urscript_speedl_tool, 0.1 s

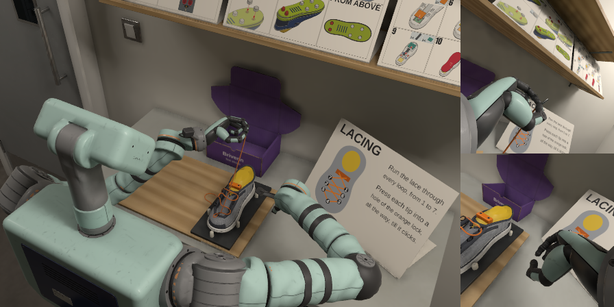R 138 1014 930, -32 94 14, 48 3 88, 3, tips 15 28 91, 15 51 91, 6 36 62. L 48 750 943, 93 10 -34, -36 21 -91, 0, tips 15 -33 90, 16 -44 92, 6 -38 53. Base. Camera 1150, 0 65 76, 100 0 0

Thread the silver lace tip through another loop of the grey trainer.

speedl(in_tool([0.000, 0.000, 0.000, 0.00, 0.00, 0.00]), a=5) # right
rq_move(245) # right
set_thumb([0.000, 0.000, 0.000]) # right
set_index([0.000, 0.000, 0.000]) # right
set_middle([0.000, 0.000, 0.000]) # right
speedl(in_tool([0.037, -0.008, 0.001, 0.00, 0.00, 0.00]), a=5) # left
rq_move(255) # left
set_thumb([0.000, 0.000, 0.000]) # left
set_index([0.000, 0.000, 0.000]) # left
set_middle([0.000, 0.000, 0.000]) # left
set_base([0.000, 0.000, 0.00])
